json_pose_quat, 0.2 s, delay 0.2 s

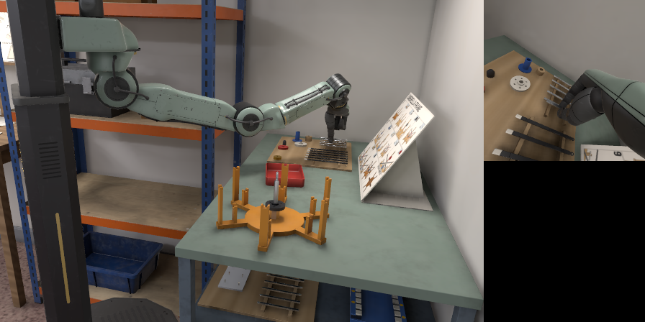R 884 -28 65, 7 7 -100, 76 64 9, 0, tips 19 47 148, 22 67 150, 8 54 76, -13 52 67. Base. Camera -175 -1171 470, 47 82 -32, 87 -49 3
{"arm": {"position": [0.884, -0.028, 0.065], "rotation": [0.017, 0.420, 0.906, 0.045], "gripper": 0.000, "thumb": [0.019, 0.047, 0.148], "index": [0.022, 0.067, 0.150], "middle": [0.008, 0.054, 0.076], "ring": [-0.013, 0.052, 0.067]}, "base": [0.000, 0.000, 0.000]}

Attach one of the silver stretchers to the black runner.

{"arm": {"position": [0.884, -0.028, 0.078], "thumb": [0.021, 0.059, 0.144], "index": [0.024, 0.055, 0.146]}}
